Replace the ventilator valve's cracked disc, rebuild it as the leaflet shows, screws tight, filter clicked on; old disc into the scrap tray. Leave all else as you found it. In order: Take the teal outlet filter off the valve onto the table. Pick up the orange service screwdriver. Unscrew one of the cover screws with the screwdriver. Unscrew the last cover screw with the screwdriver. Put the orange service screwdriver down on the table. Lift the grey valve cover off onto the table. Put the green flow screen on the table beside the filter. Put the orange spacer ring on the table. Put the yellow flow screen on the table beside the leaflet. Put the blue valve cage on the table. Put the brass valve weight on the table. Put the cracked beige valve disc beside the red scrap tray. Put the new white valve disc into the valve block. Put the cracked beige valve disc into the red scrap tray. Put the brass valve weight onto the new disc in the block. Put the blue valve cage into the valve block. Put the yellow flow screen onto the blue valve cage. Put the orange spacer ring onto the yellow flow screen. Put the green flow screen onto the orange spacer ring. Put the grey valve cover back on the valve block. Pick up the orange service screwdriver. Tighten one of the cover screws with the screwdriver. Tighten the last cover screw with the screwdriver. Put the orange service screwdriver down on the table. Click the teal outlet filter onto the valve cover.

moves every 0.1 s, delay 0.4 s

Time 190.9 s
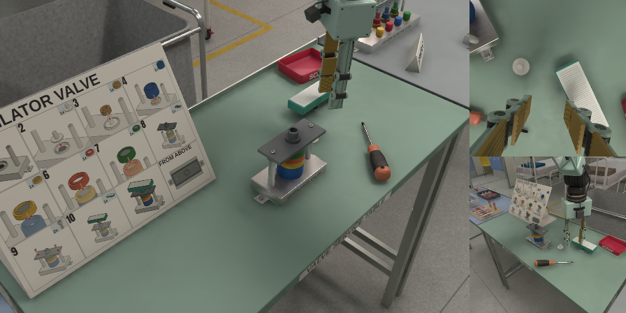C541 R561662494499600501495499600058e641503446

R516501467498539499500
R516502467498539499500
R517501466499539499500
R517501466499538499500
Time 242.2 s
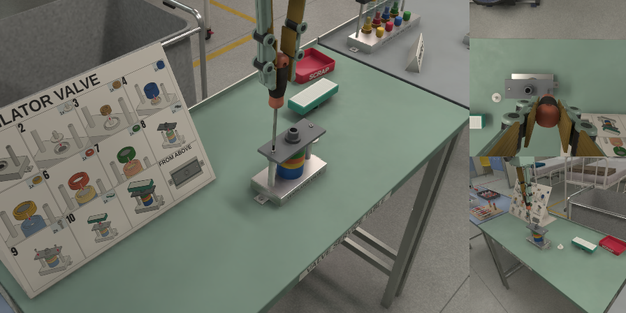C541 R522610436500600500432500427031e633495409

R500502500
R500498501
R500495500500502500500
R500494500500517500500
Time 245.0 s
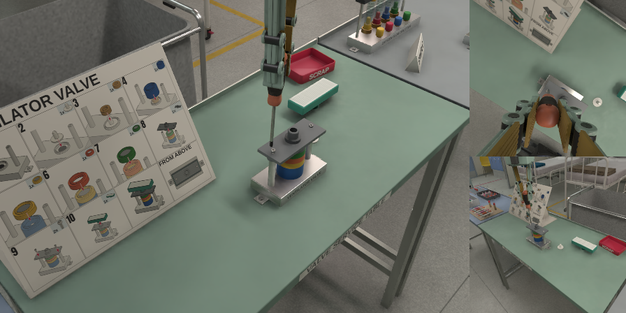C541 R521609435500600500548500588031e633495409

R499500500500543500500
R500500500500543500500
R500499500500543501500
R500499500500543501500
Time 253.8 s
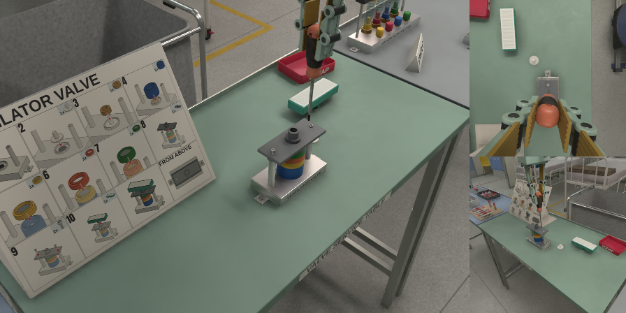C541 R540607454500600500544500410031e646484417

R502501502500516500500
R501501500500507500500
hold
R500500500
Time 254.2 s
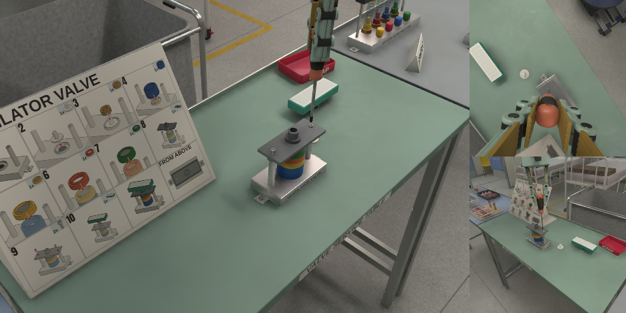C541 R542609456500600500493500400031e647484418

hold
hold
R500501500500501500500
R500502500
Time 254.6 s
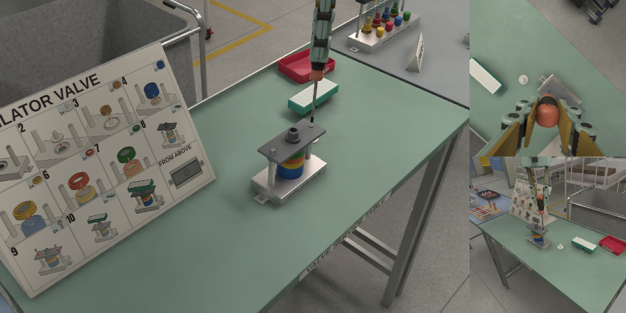C541 R542609456500600500483500401031e647484418

R500504500
R500505499
R500506500
R500506500500497500500
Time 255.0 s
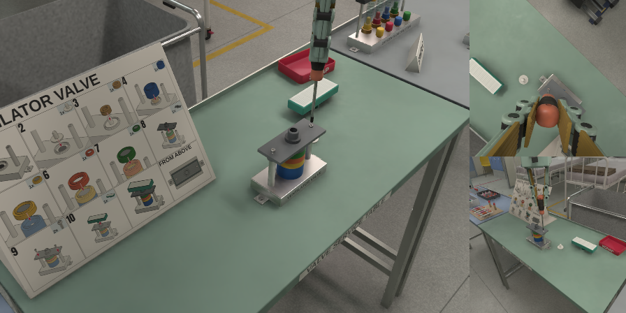C541 R542609456500600500483500402031e646484419

R500504500500483500500
R499504499500467500500
R499504499500458500500
R499504499500457500500
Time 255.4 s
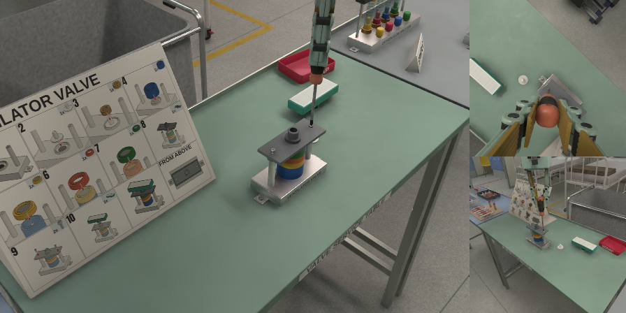C541 R542611456500600500484500401031e646485419

R500504499500457500500
R500504499500457500500
R500504499500457500500
R500503499500457499500
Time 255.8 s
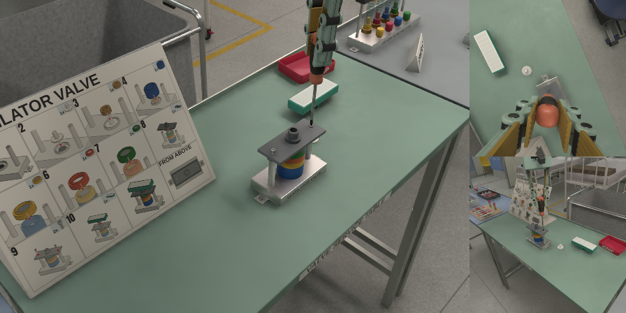C541 R542611455500600500536500407031e646485419

R500503499500457499500
R500503499500457500500
R501503499500457500500
R501503499500457500500
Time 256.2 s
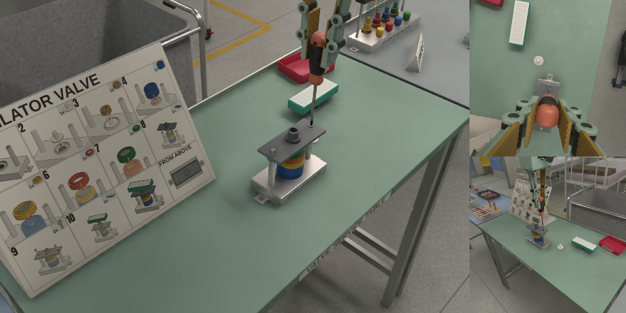C541 R542611455500600500583500444031e646485418

R501503499500457499500
R501503500500457500500
R501503500500457499500
R501503500500456500500
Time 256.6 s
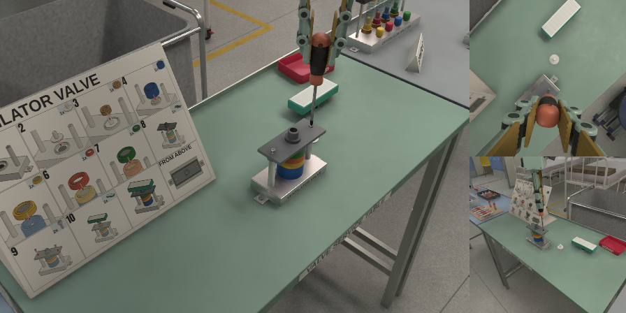C541 R542611455500600500600500502031e646484418

R501503500500456500500
R501503501500457500500
R500503501500457499500
R501503501501457500500
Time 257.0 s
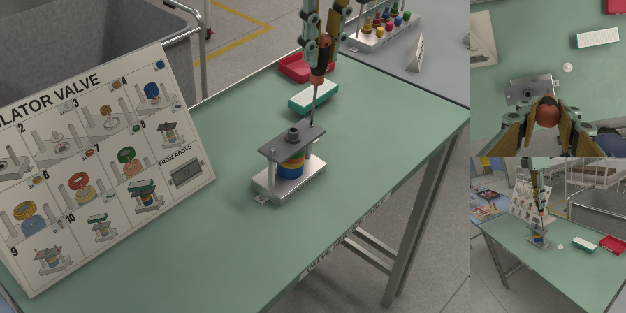C541 R543611454500600500581500559031e647484418

R501503500501457500500
R501503501501457500500
R500503501500457499500
R500503501500457500500
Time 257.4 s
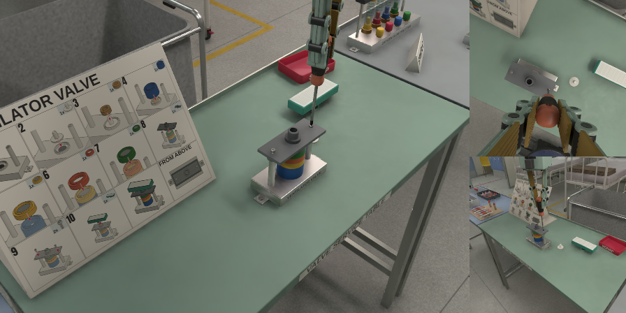C541 R543611455500600500531500595031e647484418

R501503501500457500500
R500503501500457500500
R500503501500457500500
R500503501500457500500
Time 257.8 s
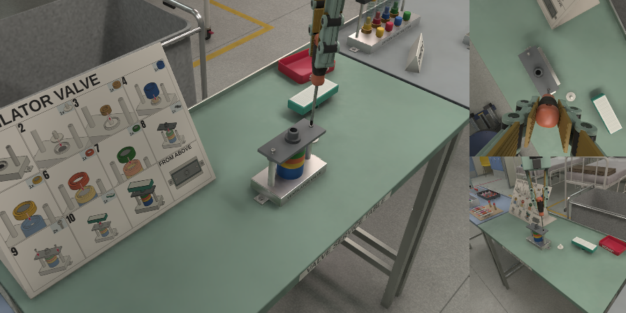C541 R543611455500600500471500596031e647484418

R499503501500457500500
R499503501500457500500
R499503501500457500500
R499503501500457500500
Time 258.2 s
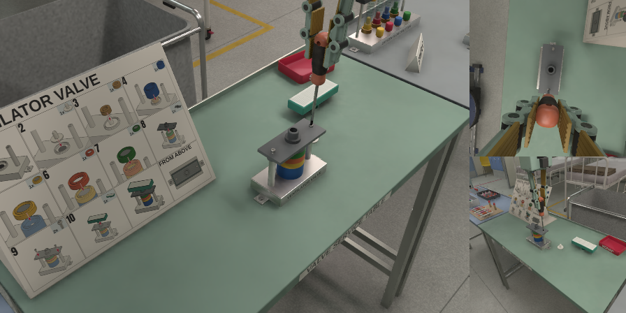C541 R543611455500600500421500562031e647484418

R499503501500457500500
R499503501500457500500
R499503500500456500500
R498503500500457500500
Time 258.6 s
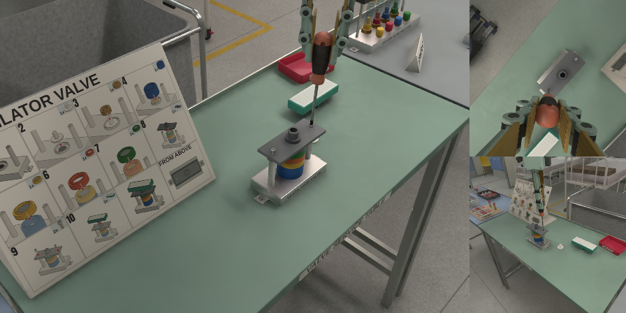C541 R543611456500600500400500505031e647484419

R499503500500457500500
R499503500500462500500
R499503500500477500500
hold
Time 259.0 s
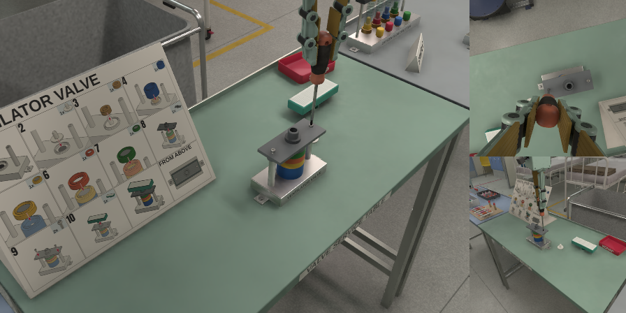C541 R543611456500600500415500447031e646484419

hold
R499499500
R500495500500503500500
R500494500500517500500
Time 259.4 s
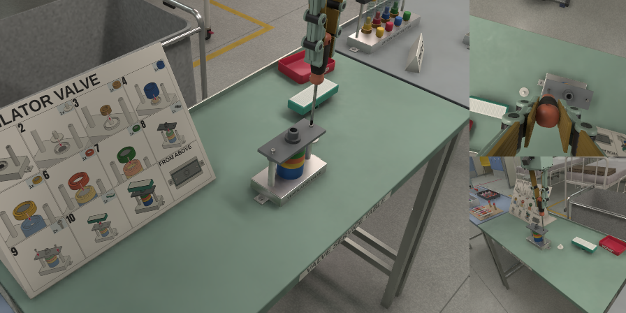C541 R542611456500600500439500421031e646484419

R500496500500533500500
R499499500500541500500
R500500500500542500500
R500500500500543500500
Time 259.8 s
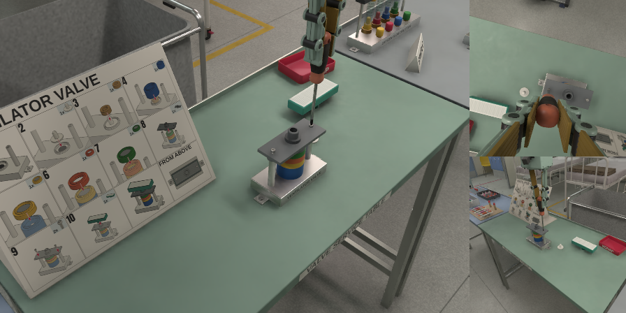C541 R542610456500600500432500427031e647484418

R500500500500543500500
R500500499500543500500
R500500499500543500500
R500500500500542500500
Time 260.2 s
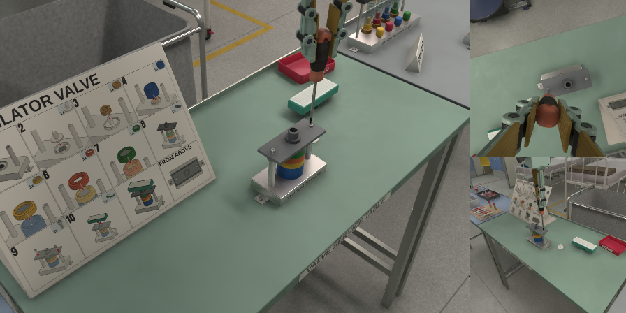C541 R542610456500600500402500478031e647484418

R500500500500543500500
R500499500500543500500
R500499499500543500500
R499500500500542500500
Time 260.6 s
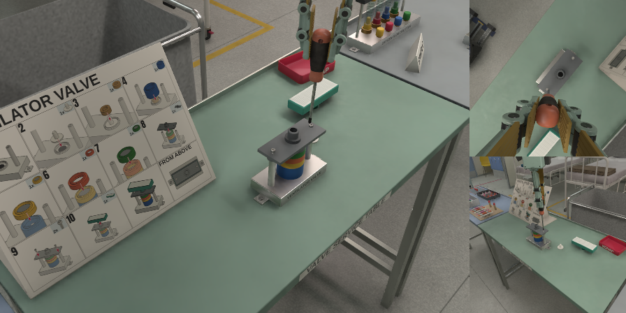C541 R542610456500600500408500539031e646484418

R500500500500543500500
R500500500500543500500
R500499499500543500500
R500500499500543500500
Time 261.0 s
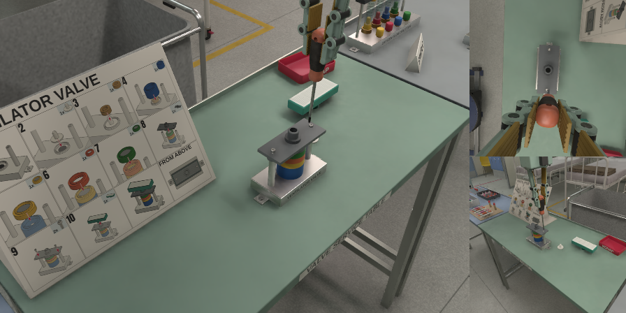C541 R542610456500600500448500585031e646484418

R500500500500543500500
R500500500500543500500
R500500500500543500500
R500500500500543500500
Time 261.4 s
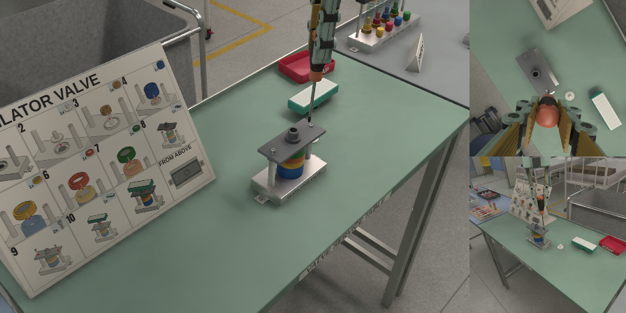C541 R542610455500600500507500600031e646484418

R500500500500543500500
R499500499500543500500
R499500499500543500500
R500499500500543500500
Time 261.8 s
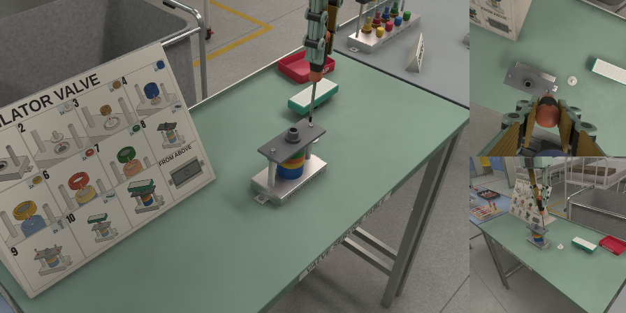C541 R542610456500600500564500577031e646484418

R500499500500543501500
R500500500500543501500
R500500499500543500500
R500500500500543500500
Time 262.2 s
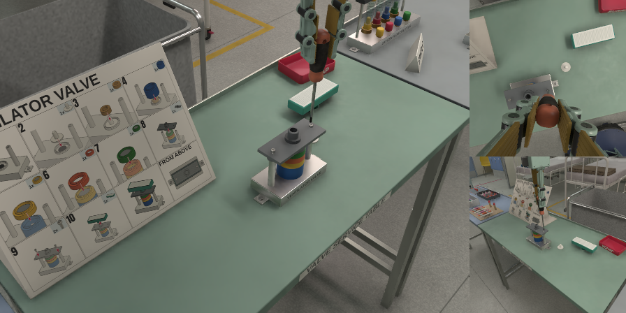C541 R542610455501600500597499525031e646485418

R500499500500543500500
R500500500500542500500
R500503500500529500500
R500507500
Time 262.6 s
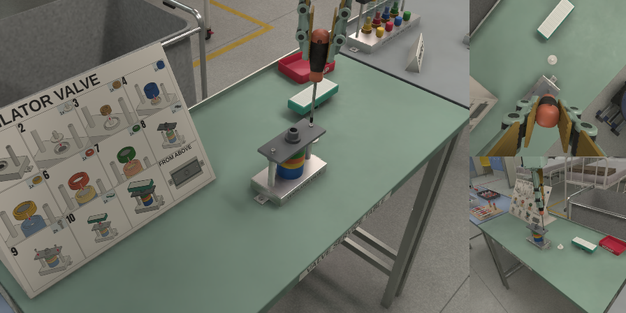C541 R542610455500600500593500464031e646484418

R500507499500488500500
R500504499500470500500
R500503499500459500500
R500503499500456500500
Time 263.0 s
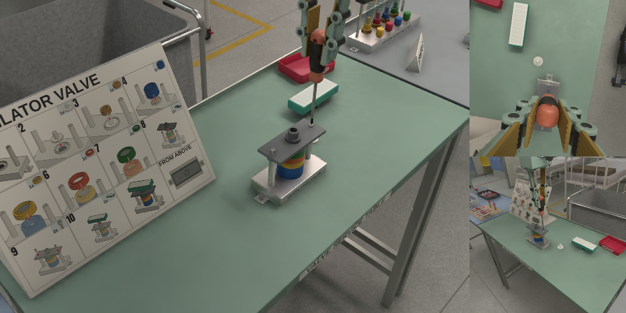C541 R542611455500600500571500430031e646485418

R501503499500456500500
R501503499500456500500
R501503500500456500500
R500503500500456499500
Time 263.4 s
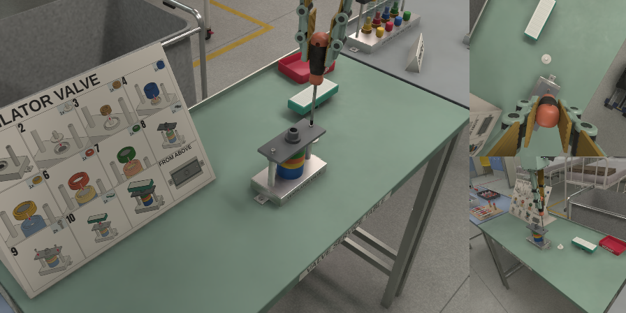C541 R542611455500600500596500473031e646485418

R501503500500456500500
R501503500500456500500
R501503500500456500500
R500503500500456499500
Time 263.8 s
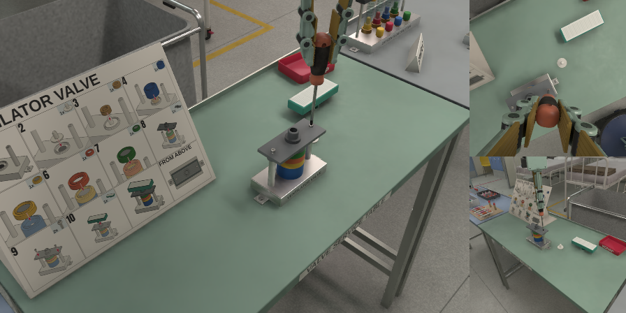C541 R542611455500600500594500534031e646484418

R501503500501456500500
R501503500500456500500
R501503501500456500500
R500503501500456499500
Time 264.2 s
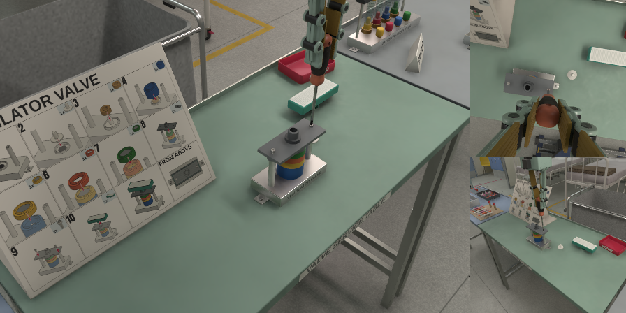C541 R543611455500600500557500582031e647484418

R501503501501456500500
R500503501501456500500
R500503502500456500500
R500503502500456500500
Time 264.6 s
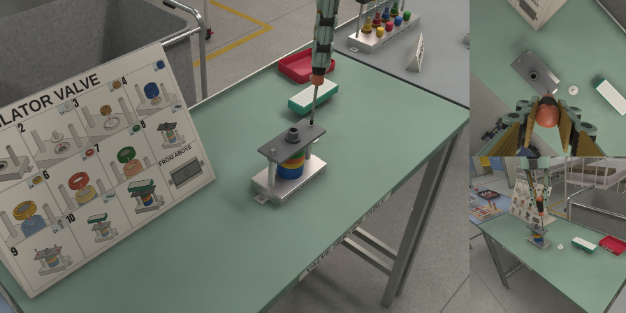C541 R543611455500600500498500600031e647484418

R500503501501456500500
R500503501501456500500
R499503501501456500500
R499503502500455500500
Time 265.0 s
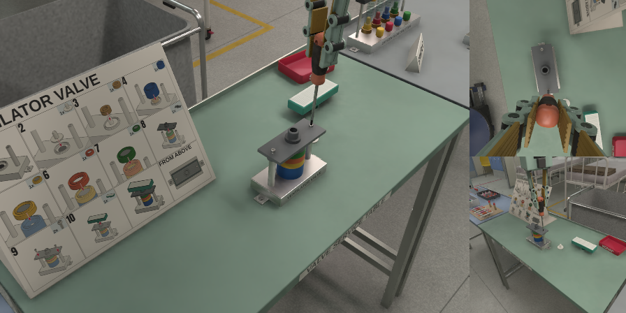C541 R543611455500600499440500580031e647484419

R499503501500455500500
R499503501501456500500
R499503500501456500500
R499503501501456500500
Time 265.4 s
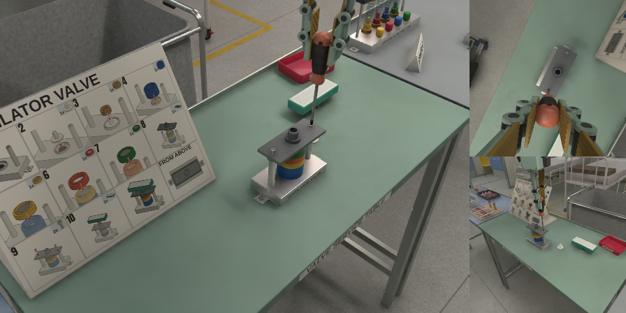C541 R543611456500600499405500531031e647484419

R499503501500456500500
R499503501500456500500
R498503500501456500500
R498503500501467500500
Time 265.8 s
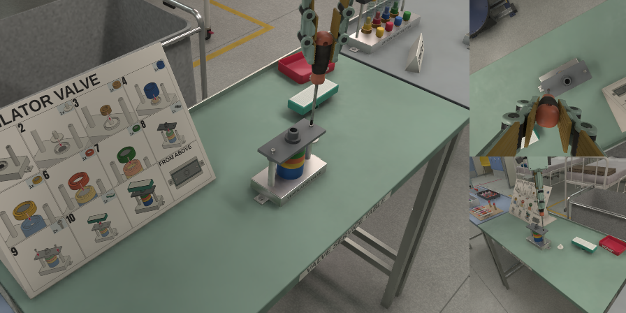C541 R543611456500600500405500469031e647484419

R499503500500484500500
R500503501500495500500
R500503500
hold
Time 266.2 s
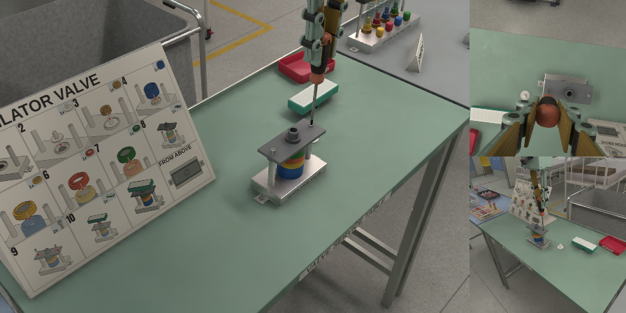C541 R542611456500600500437500423031e646485419

R499500500
R500496500500500500500
R500494500500511500500
R500495500500528501500
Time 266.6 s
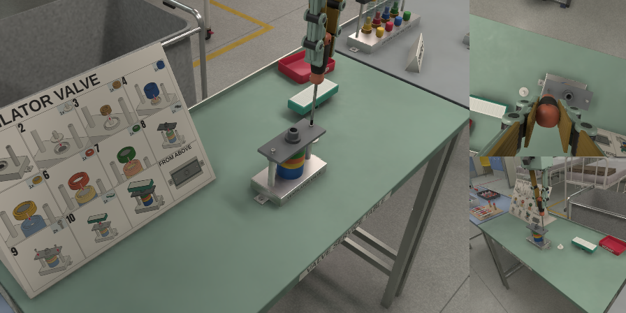C541 R542611456500600500440500420031e646484419

R499499500500539500500
R500500500500542500500
R500500500500543500500
R500499499500543500500
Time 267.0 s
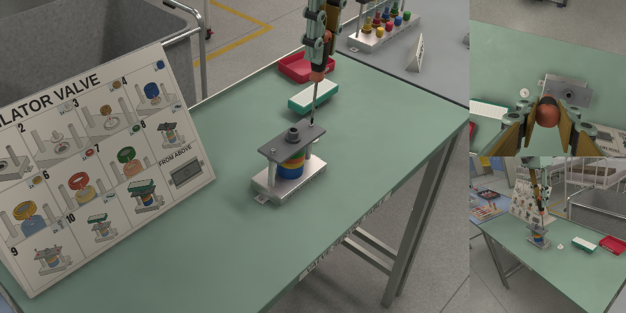C541 R542609456500600500426500432031e647484418

R500500500500543500500
R500500500500543500500
R500500500500543500500
R500499499500543500500
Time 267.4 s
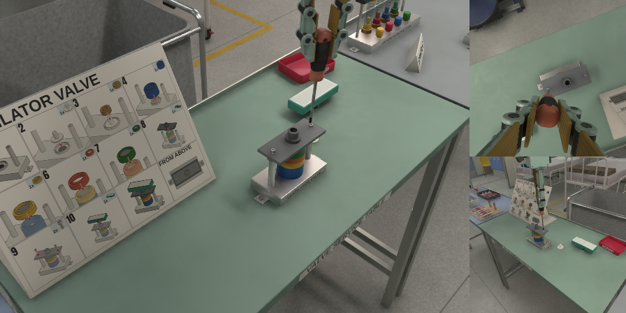C541 R542610456500600500401500487031e647484418

R500500499500543500500
R500500500500543500500
R499500500500543500500
R499499500500543500500
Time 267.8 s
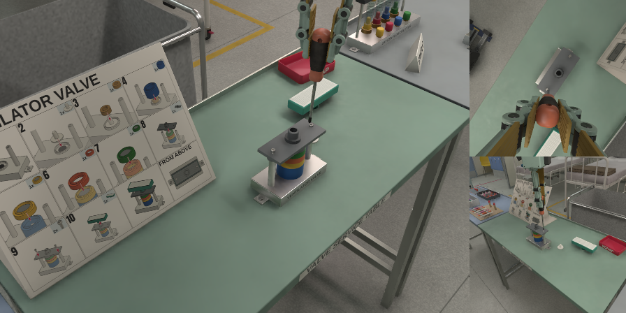C541 R542609456500600500412500547031e647484418

R500500500500543500500
R500500500500543500500
R500500500500543500500
R500500499500543500500
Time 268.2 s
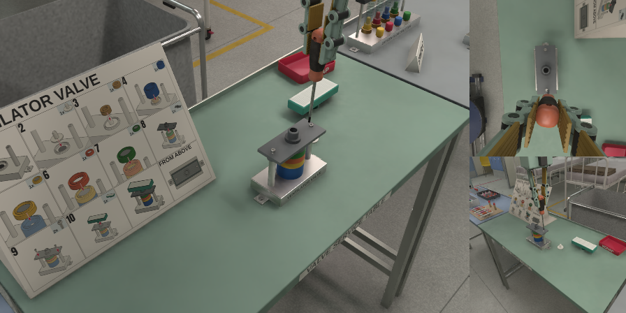C541 R542609456500600500456500590031e646484418

R500500499500543500500
R500500500500543500500
R500499500499543500500
R500500500499543500500
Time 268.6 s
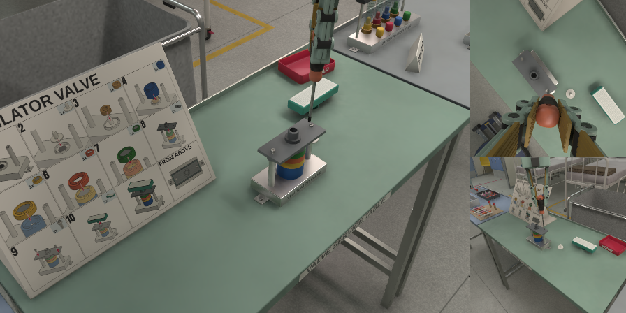C541 R542610456500600500517500599031e646484418

R500500500500543500500
R500500500500543500500
R500499499500543500500
R500499499500543500500
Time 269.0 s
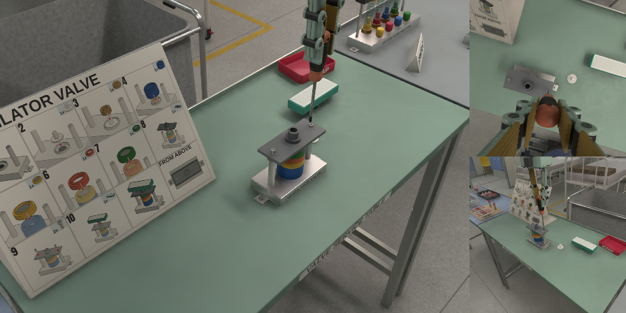C541 R542609455500600500571500571031e646484418

R500500499500543500500
R500500500500543500500
R500500500500543500500
R500500500500543500500
